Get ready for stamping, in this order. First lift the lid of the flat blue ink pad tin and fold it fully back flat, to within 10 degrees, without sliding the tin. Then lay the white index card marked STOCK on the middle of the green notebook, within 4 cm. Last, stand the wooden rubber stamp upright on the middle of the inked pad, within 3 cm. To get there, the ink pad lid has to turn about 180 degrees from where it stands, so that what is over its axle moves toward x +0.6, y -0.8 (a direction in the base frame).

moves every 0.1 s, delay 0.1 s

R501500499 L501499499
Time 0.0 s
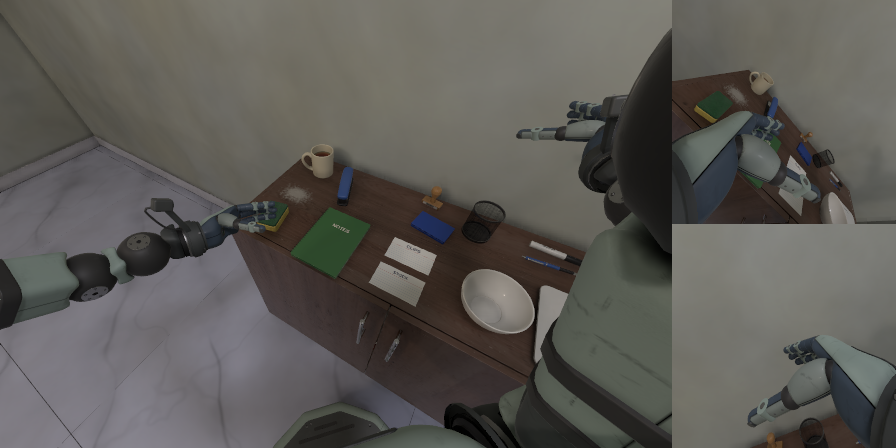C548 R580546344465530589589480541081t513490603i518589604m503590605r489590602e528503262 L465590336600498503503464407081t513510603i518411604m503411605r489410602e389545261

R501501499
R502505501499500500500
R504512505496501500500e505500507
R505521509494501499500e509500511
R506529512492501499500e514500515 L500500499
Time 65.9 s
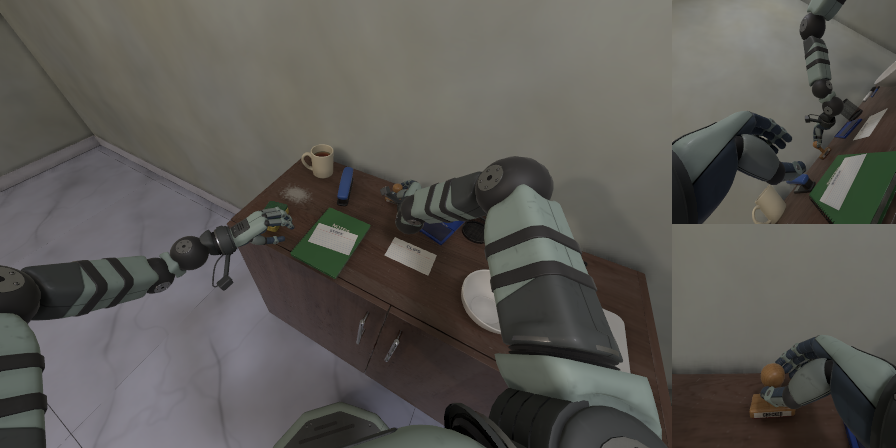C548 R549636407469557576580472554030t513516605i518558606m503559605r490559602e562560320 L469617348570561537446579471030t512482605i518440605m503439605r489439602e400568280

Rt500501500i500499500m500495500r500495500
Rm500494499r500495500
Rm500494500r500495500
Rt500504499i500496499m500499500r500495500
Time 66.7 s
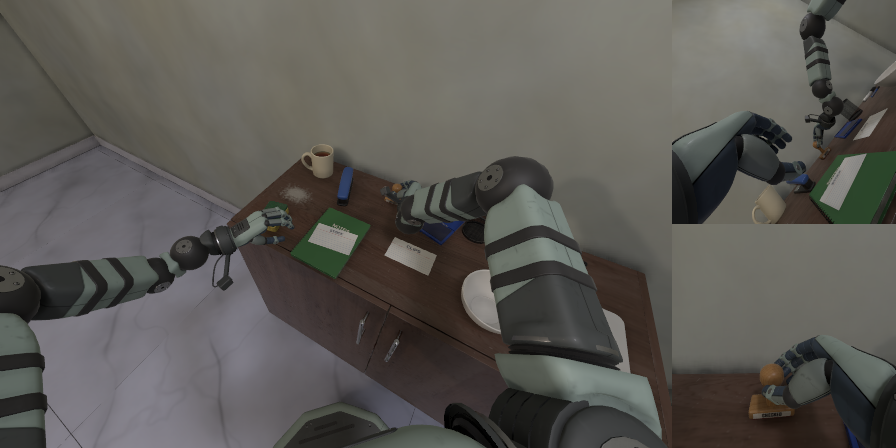C548 R549636407469557576580472554024t512518605i518556606m503553606r490549602e562560320 L469617348570561537446579471030t512482605i518440605m503439605r489439602e400568280

Rt502510498i499492498
hold
Rm500498499
Rt501510498
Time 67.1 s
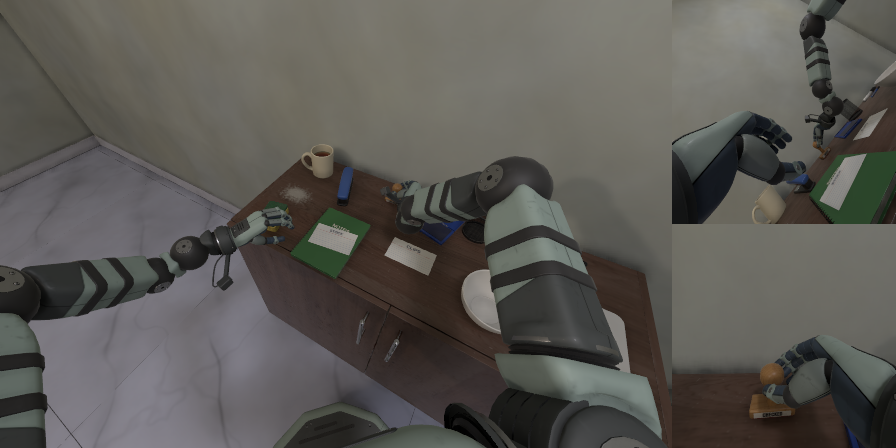C548 R549636407469557576580472554023t513519605i518557606m503552605r490548602e562560320 L469617348570561537446579471030t512482605i518440605m503439605r489439602e400568280

R500497499
R500488499
R501477498
R504470494501501500500
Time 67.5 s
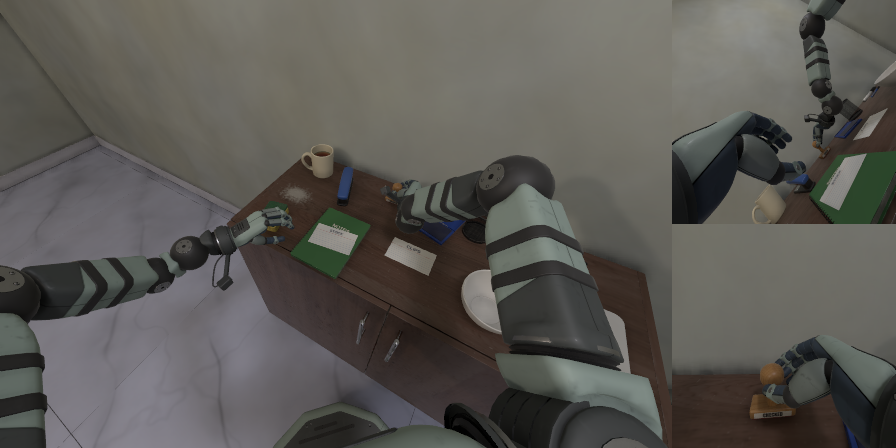C548 R549635407469558576580472554023t513519605i518557606m503552605r490548602e562559320 L469617348570561537446579471030t512482605i518440605m503439605r489439602e400568280

R509471488
R518481477500502500500
R527492466500504500500
R531498461500504500500
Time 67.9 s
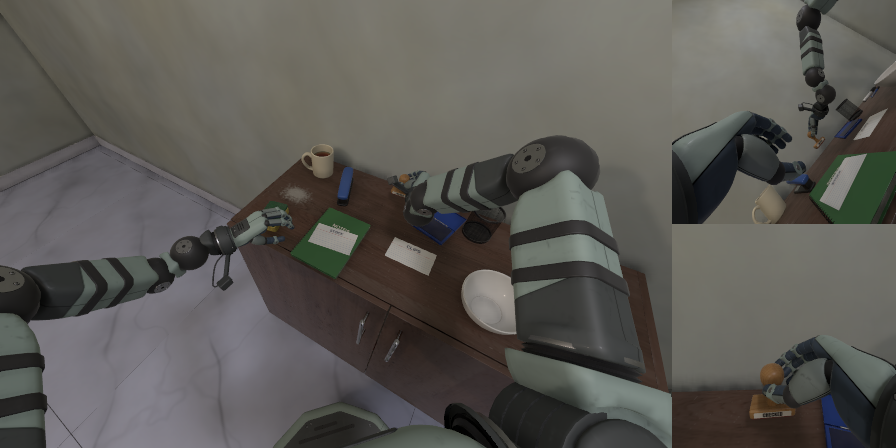C548 R553624402470557576581472552023t513519605i518557606m503552605r490548602e569549316 L469617348570561537446579472030t512482605i518440605m503439605r489439602e400568280

R531500461500504500500t501512497i500491497
R531500461500504500500t500510498i500491498
R528502464500504500500t501511498
R520509475t501510498i499492498
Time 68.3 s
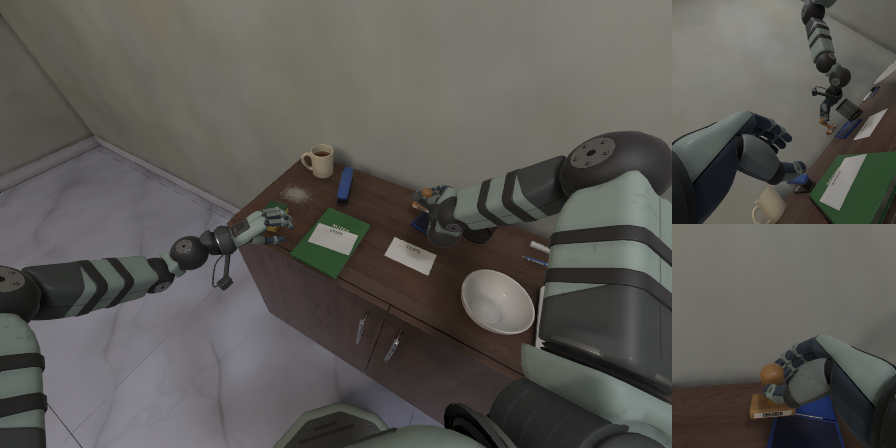C548 R567624385475557578584472547023t512519605i518556606m503552605r490548602e580545309 L469617348570561537446579472030t512482605i518440605m503439605r489439602e400568280

R511516486
R503512494
R500504498500501500500
hold
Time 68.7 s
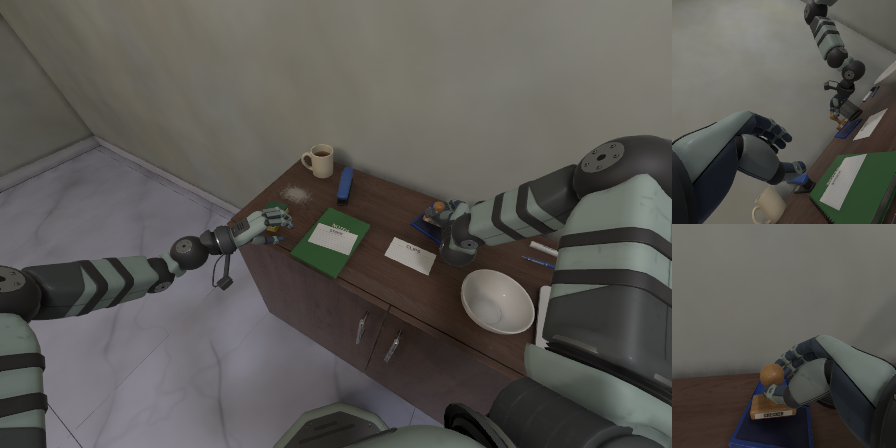C548 R572629378477557579585472545023t512519605i518556606m503552605r490548602e582546309 L469617349570561537446579471030t512482605i518440605m503439605r489439602e400568280

L500499498
hold
R500501499
R499504499
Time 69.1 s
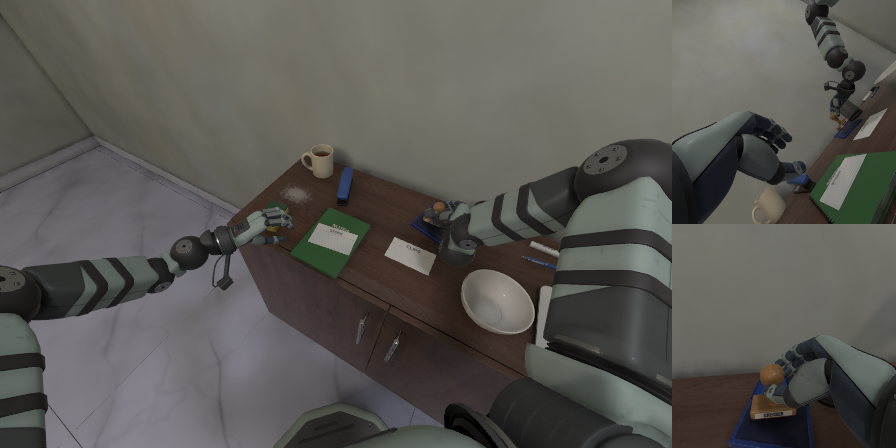C548 R572629378478557579585472544023t512519605i517556606m503552605r490548602e583547309 L469617349570561537446579472030t512482605i518440605m503439605r489439602e400568280

R499505499
R500504499
R500504498
R499505498
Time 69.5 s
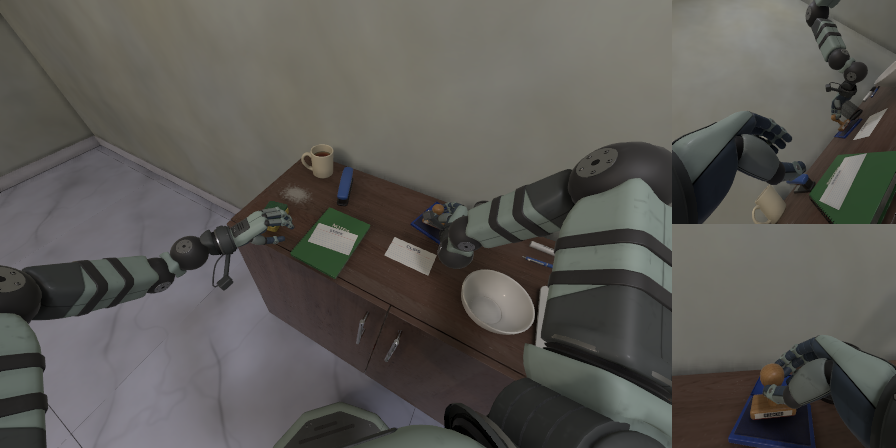C548 R572631378478557579585472544023t512519605i517556606m503552605r490548602e583548310 L469617348570561537446579471030t512482605i518440605m503439605r489439602e400568280

R499505499
R500504499
R500505499
R500505498
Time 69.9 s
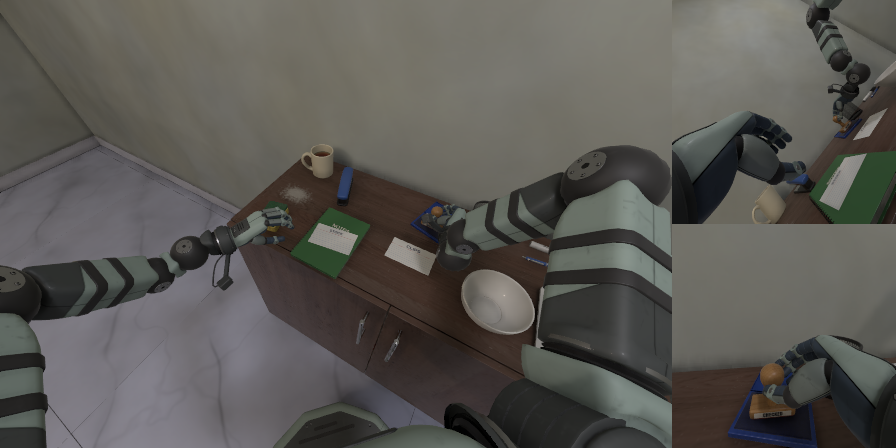C548 R572633378478557579585472544023t512519605i517557606m503552605r490548602e582550311 L469617348570561537446579471030t512482605i518440605m503439605r489439602e400568280

R500498498t501512497i500489497
R500497499t500510498
hold
Rt501511498
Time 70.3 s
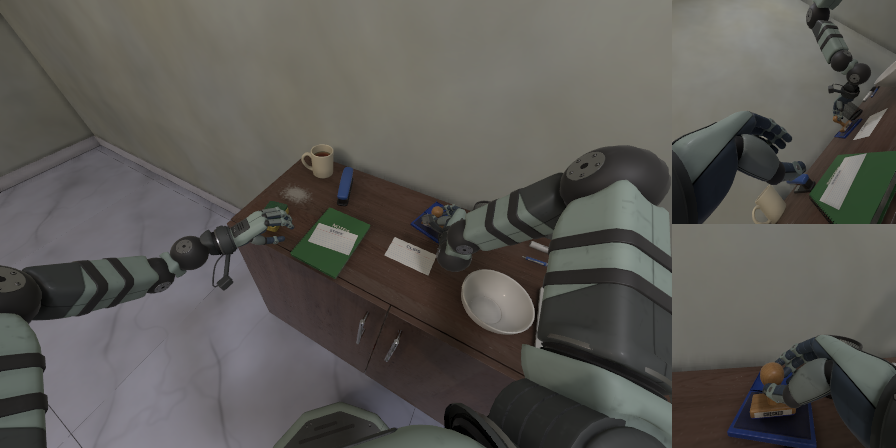C548 R572634378478557579585472544022t513520604i518557606m503552605r490548602e582550311 L469617349570561537446579471030t512482605i518440605m503439605r489439602e400568280

hold
hold
Rt500507499i499494499
Rt500501500i500499500m500499500
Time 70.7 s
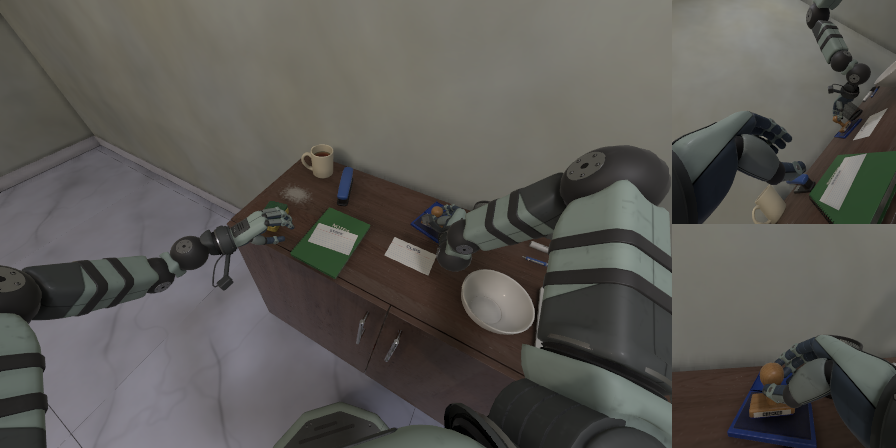C548 R572634378477557579585472545022t513520605i518557606m503552605r490548602e582550311 L469617349570561537446579471030t512482605i518440605m503439605r489439602e400568280

Rt500499500i500501500m500501500r500501500
hold
Rt500499500i500501500m500502500r500502500
Rt500499500i500501500m500502500r500502500
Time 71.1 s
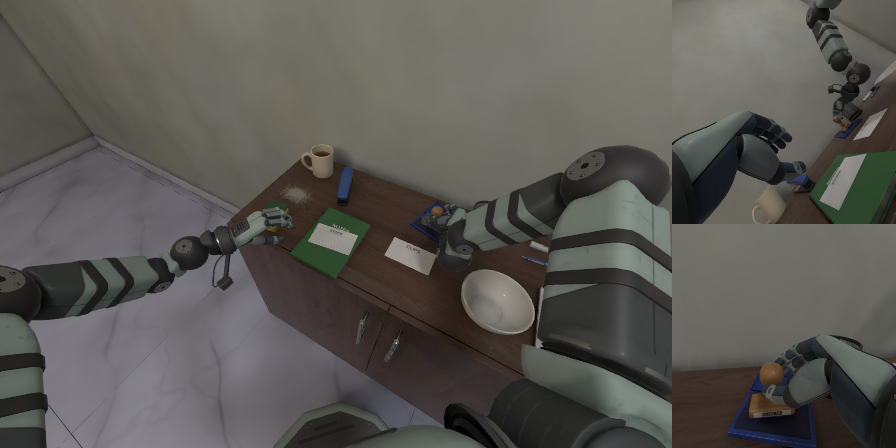C548 R572634378478557579585472545025t513518605i518559606m503553605r490549602e582550311 L469617349570561537446579472030t512482605i518440605m503439605r489439602e400568280

Rt500496500i500504500m500505500r500505500
Rt500494499i500507499m500510500r500509500
Rt500491499i499509499m500513500r500514500
Rt500490500i499510500m500514501r500517500
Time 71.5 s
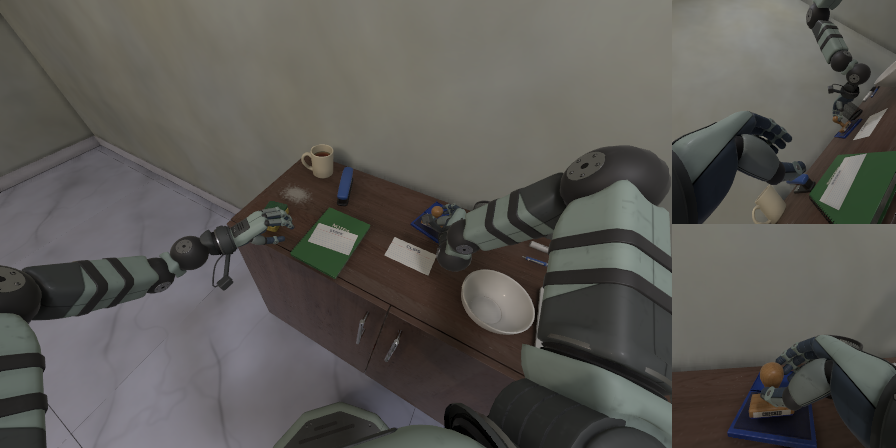C548 R572634378478557579585472544035t513514604i518563606m503560605r490556602e582550311 L469617348570561537446579471030t512482605i518440605m503439605r489439602e400568280

Rt500494500m500509500r500514500
hold
hold
hold
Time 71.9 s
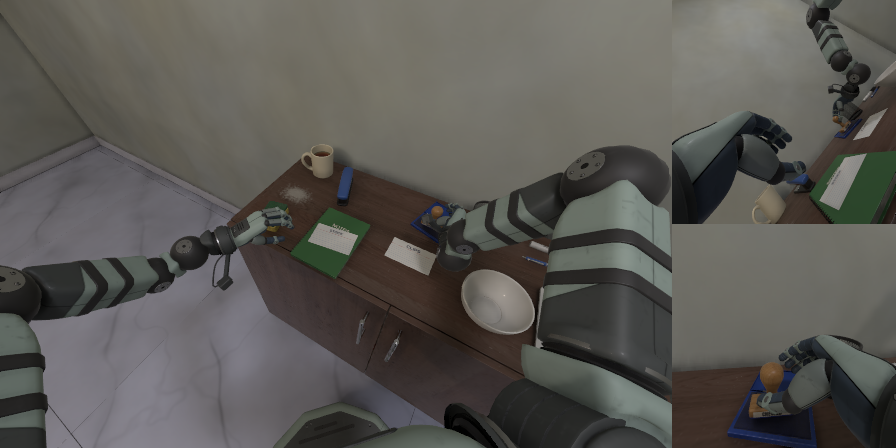C548 R572634378478557579585472544052t513507604i518572606m503571605r490572602e582550311 L469617348570561537446579471030t512482605i518440605m503439605r489439602e400568280

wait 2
R501496495t500497500i500503499m501503500r500503500
R503489485
R506482477m500503500r500503500
R507475473i500501500
R507469473501499499500
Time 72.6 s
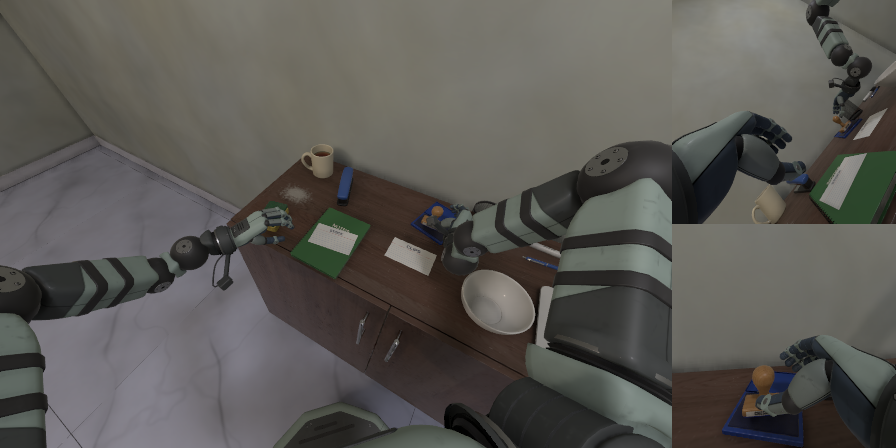C548 R574630373478557579585472544057t513504604i518574605m504574605r489574602e585546307 L469617348570561537446579471030t512482605i518440605m503439605r489439602e400568280

R506461475
R505456478500500500500e502461469
R504460482e501465469
R503470487
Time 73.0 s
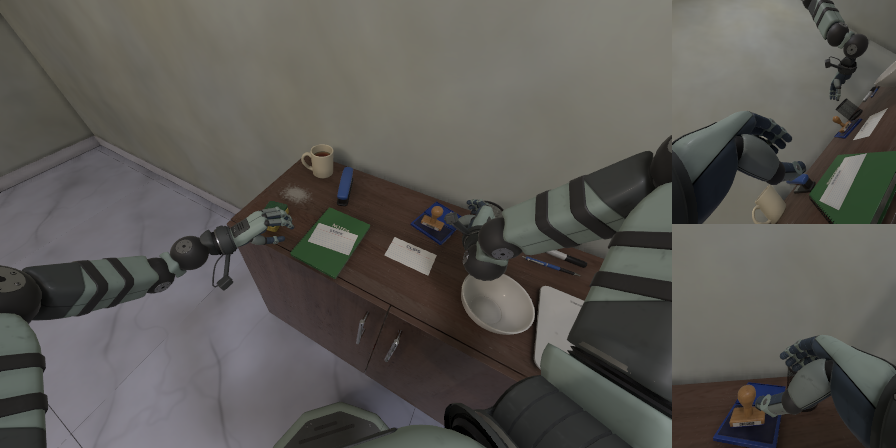C548 R577614363477557579585472545058t513504604i518575605m503574605r489575602e587531296 L469617349570561537446579472030t512482605i518440605m503439605r489439602e400568280

R502485493
hold
hold
hold
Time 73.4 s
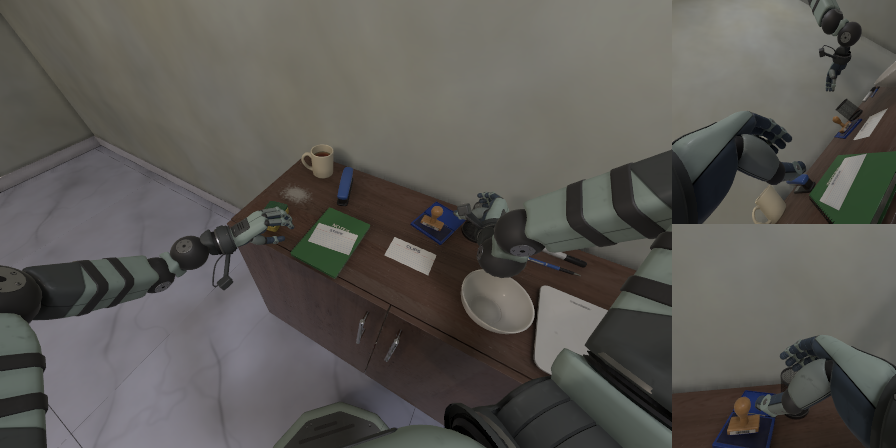C548 R578606359478557579585472545058t513504604i518575605m503574605r489575602e587524290 L469617349570561537446579472030t512482605i518440605m503439605r489439602e400568281

hold
hold
hold
hold
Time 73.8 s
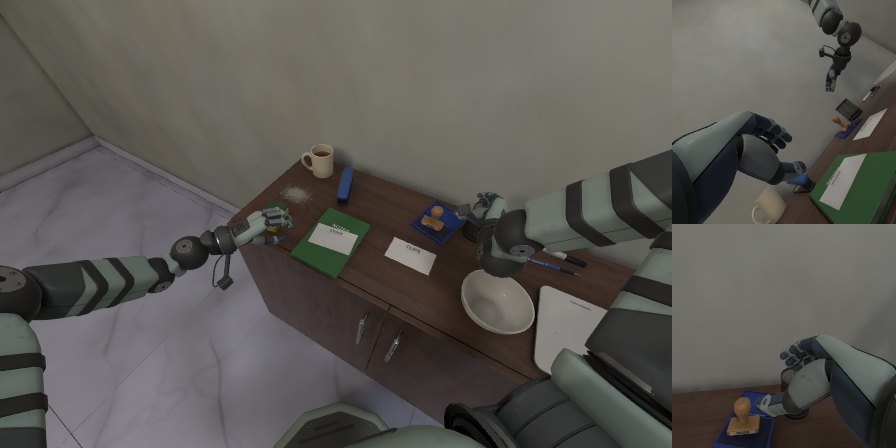C548 R578606359478557579585472545058t513504604i518575605m503574605r489575602e587524290 L469617349570561537446579472030t512482605i518440605m503439605r489439602e400568281

hold
hold
hold
hold
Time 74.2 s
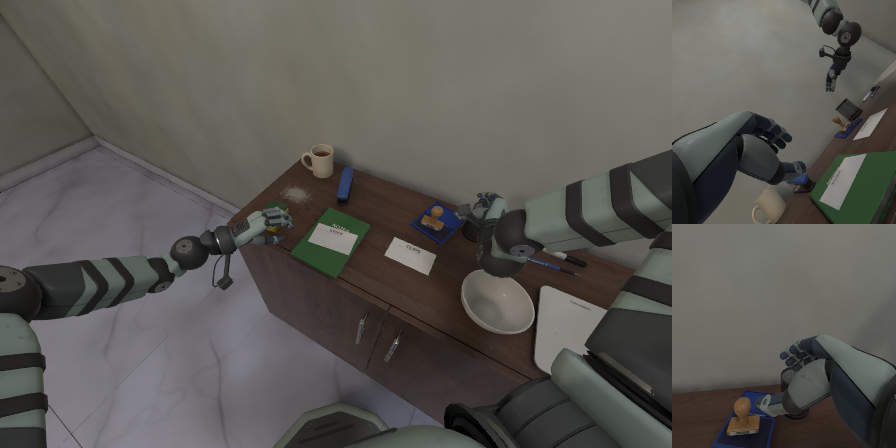C548 R578606359478557579585472545058t513504604i518575605m503574605r489575602e587524290 L469617349570561537446579471030t512482605i518440605m503439605r489439602e400568280

hold
hold
hold
hold
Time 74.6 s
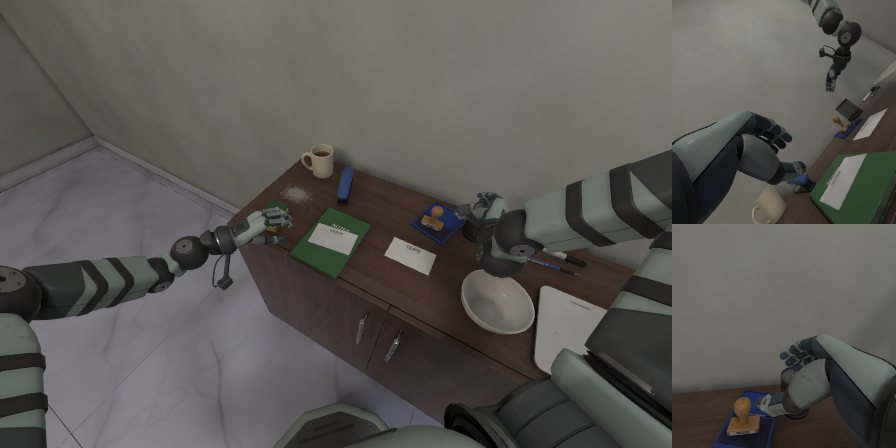C548 R578606359478557579585472545058t513504604i518575605m503574605r489575602e587524290 L469617349570561537446579472030t512482605i518440605m503439605r489439602e400568280

done
